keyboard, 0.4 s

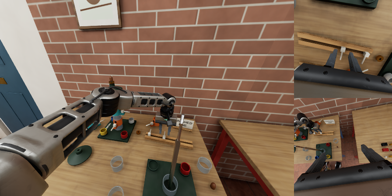R 363 64 77, 3 82 57, 100 0 -6, 110. L 104 428 435, 0 100 -1, -97 0 25, 36. Base. Camera 498, 0 43 90, 100 0 0

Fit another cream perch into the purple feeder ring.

L> f31
